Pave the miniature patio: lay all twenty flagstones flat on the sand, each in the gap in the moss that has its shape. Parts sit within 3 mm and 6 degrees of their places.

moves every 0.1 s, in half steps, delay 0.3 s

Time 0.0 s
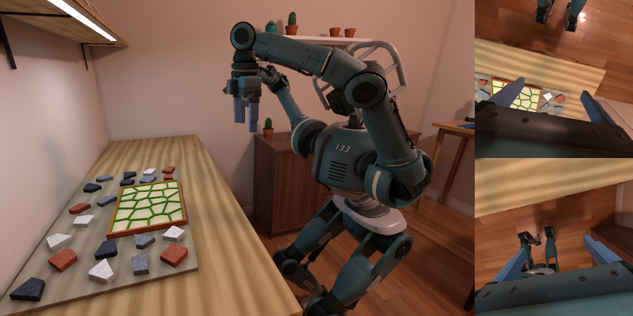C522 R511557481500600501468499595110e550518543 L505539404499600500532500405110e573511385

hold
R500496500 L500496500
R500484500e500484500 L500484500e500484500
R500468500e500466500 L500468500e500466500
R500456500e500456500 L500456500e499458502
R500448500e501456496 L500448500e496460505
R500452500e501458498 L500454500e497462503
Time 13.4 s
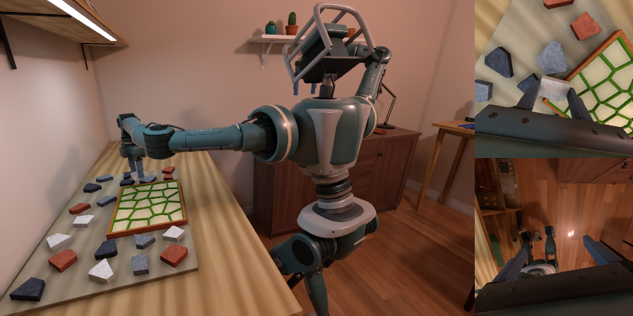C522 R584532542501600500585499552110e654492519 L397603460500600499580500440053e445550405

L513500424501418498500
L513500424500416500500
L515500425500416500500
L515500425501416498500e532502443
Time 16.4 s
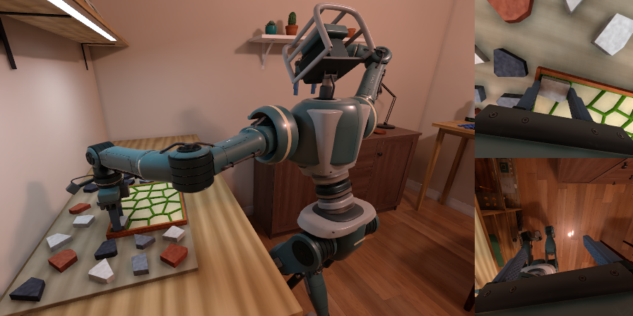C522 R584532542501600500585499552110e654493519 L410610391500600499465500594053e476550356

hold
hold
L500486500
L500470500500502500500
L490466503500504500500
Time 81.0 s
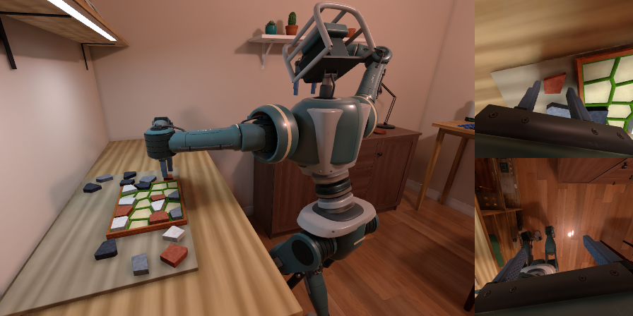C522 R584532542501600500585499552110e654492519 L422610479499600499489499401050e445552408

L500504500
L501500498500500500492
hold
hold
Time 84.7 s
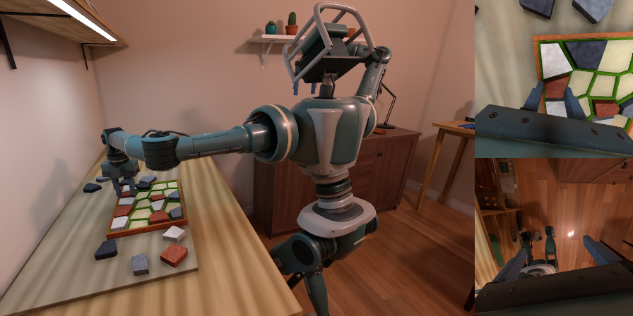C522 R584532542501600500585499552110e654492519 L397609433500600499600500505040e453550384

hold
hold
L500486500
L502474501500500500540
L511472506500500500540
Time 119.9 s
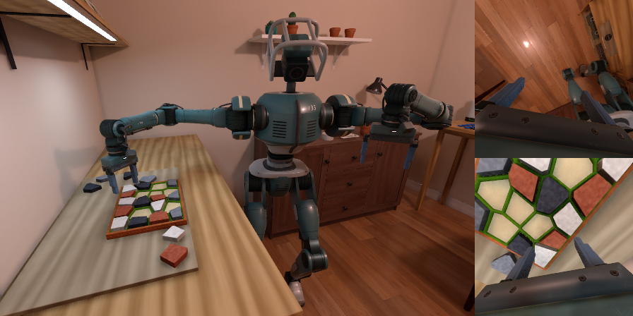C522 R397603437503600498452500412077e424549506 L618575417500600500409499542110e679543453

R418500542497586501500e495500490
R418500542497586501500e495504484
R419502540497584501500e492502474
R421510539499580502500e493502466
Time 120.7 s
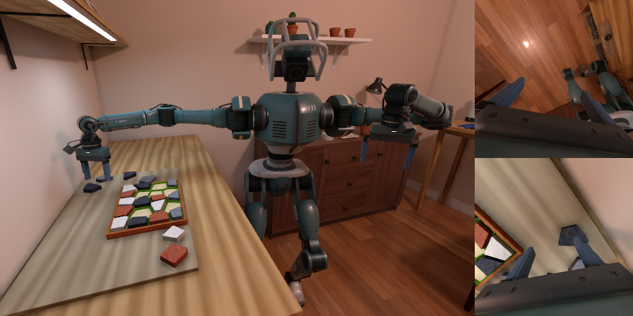C522 R361604455498600494403500523077e423549501 L618575417500600500409499542110e679543453

R496508501
hold
R501500498500500500500
hold
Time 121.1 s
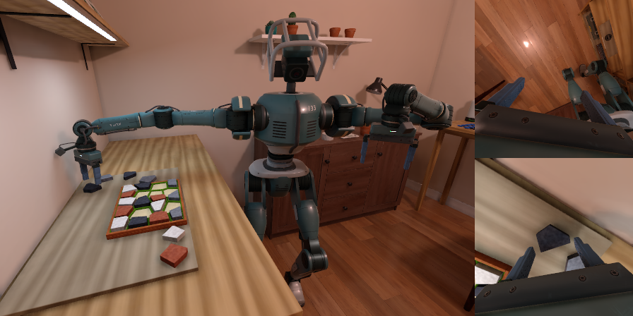C522 R352608459496600494413499550077e422550495 L618575417500600501409499542110e679543453

hold
hold
R500510500
R500518500501500498500
R500516500
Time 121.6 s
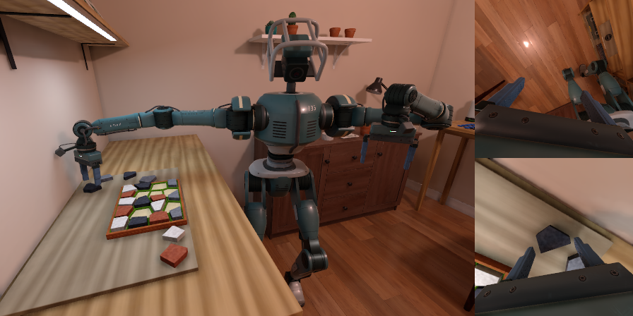C522 R352609459496600494414499551077e422550495 L618575417500600501409499542110e679543453

R500512500500500500492
R499508502
R500504500500500500492
R500500500500500500492
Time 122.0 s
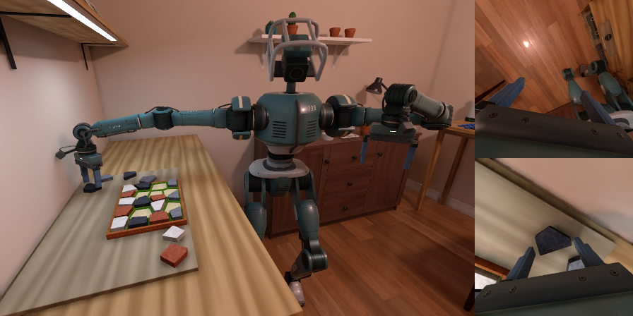C522 R352611459496600494414500550077e422550493 L618575417500600501409499542110e679543453

hold
R500500500
R500496500500500500492
R500484500
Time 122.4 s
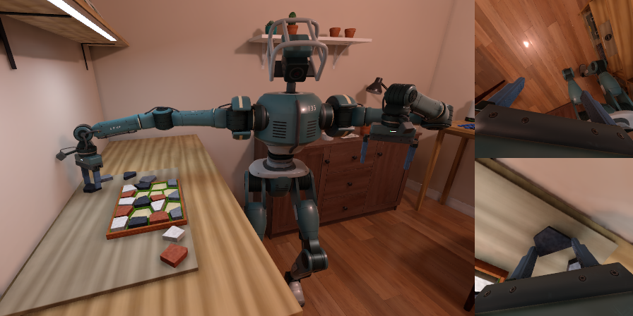C522 R352612459496600494414499551067e422550493 L618575417500600501409499542110e679543453

R503468499500498500500
R515458493500490500500
R532456486500480500500
R560466474500462500500e507500549 Le500498500
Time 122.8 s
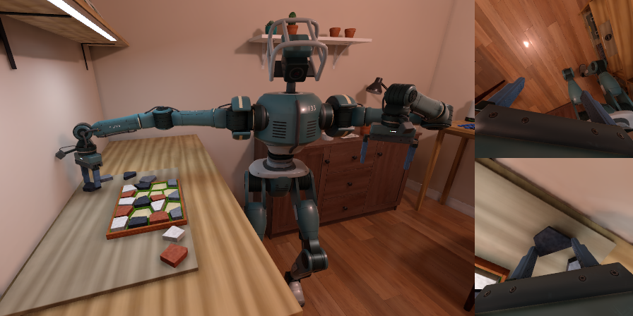C522 R352610459496600495414499550067e422550494 L618575417500600501409499542110e679543453

R586480460499444497500e511506554
R602492450499434497500e511504548
R609498448500430500500e509502537
R611500447500428500500e507502523
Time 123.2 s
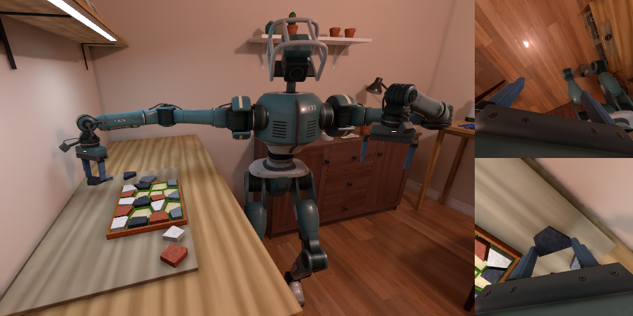C522 R362602454497600494405499530067e423549501 L618575417500600501409499542110e679543453

R614500446501426498500e503500510
R614500446501426498500
R613500448501428498500
R613500448501428498500e492502480
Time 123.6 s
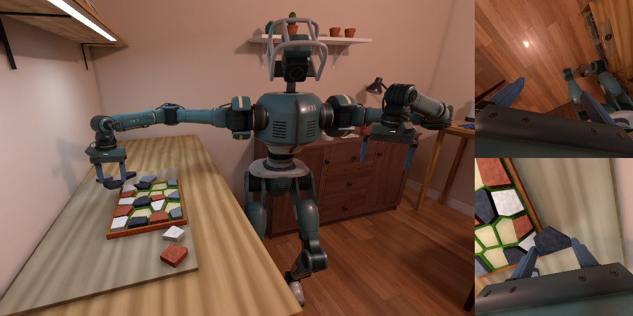C522 R383601445500600494401499485067e425550510 L618575417500600501409499542110e679543453

R613500448501426498500e491504470
R613500448499426497500e490502461
R611500447499428497500e489500452
R605500452501432498500e490500444
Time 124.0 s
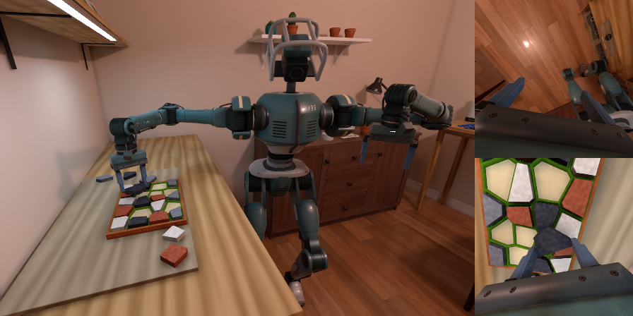C522 R410601432504600496429500430067e425549508 L618575417500600501409499542110e679543453

R595500457500438500500e493500440
R570506467500456500500
R541512480500474500500
R518512491501488498500
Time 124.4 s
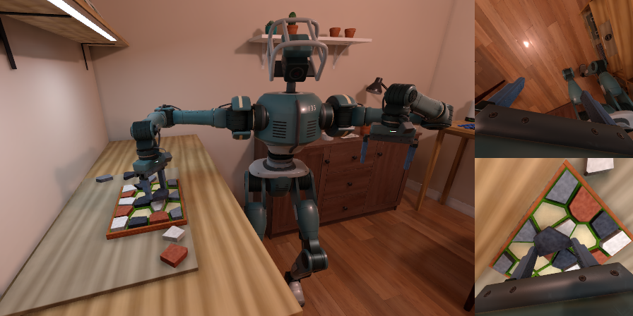C522 R434602421506600499475500403067e423549498 L618575417500600501409499542110e679543453

R505508498
hold
hold
hold
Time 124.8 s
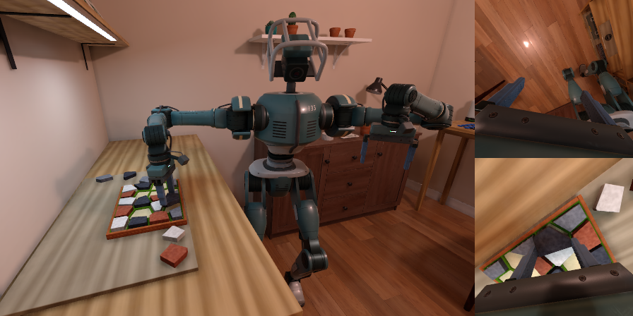C522 R442604417506600500493501400067e422549490 L618575417500600501409499542110e679543453

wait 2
R500506500
R500514500
R500516500
R500516500
R500512500
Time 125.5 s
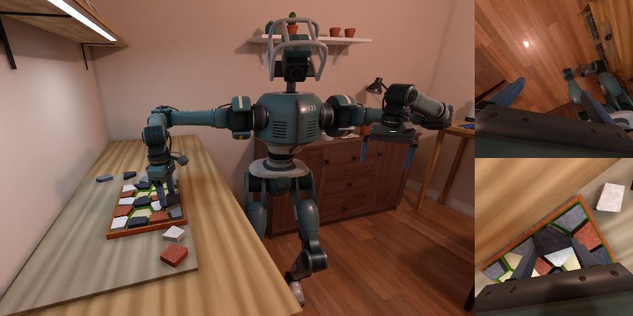C522 R442604417507600500492501400067e422549490 L618575417500600501409499542110e679543453

R500508500500500500510
R500504500500500500507
hold
hold
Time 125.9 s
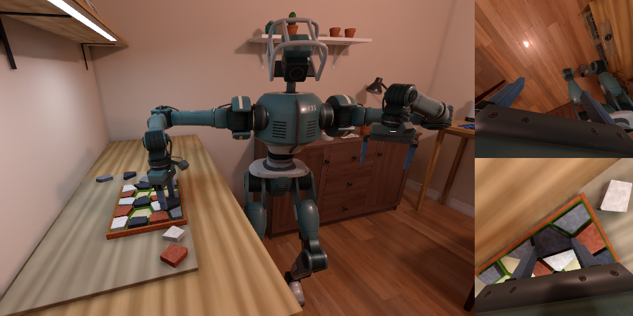C522 R442608417507600500492501400067e422549490 L618575417500600501409499542110e679543453

hold
hold
R500488500
R501478498
R505476487499492502500
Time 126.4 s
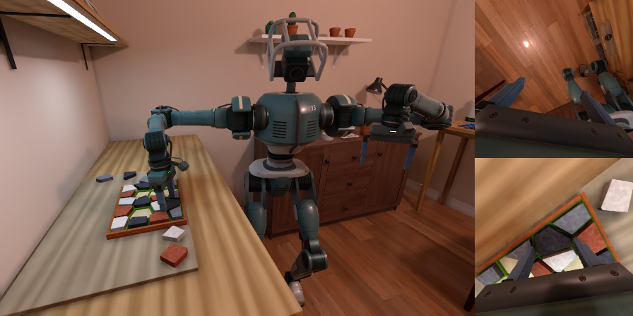C522 R442608417507600500492501400074e422549490 L618575417500600501409499542110e679543453

R510482470499480502491
R519490439499462502500
R526496412499448502500
R534500395501438504500
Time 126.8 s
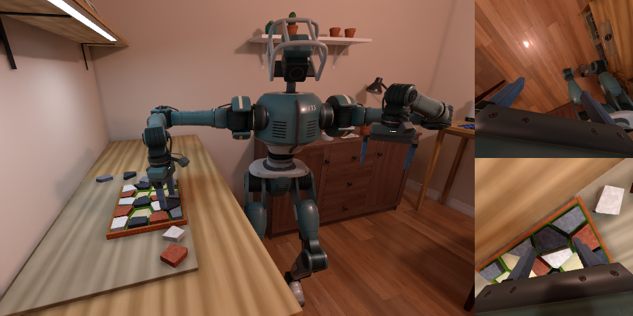C522 R443604415506600500497500400074e422549489 L618575417500600501409499542110e679543453

R536500390499434504500e528500383
R534500389497432503500e536496388
R534502387497432503500e546496391
R533510393497436503500e553502402
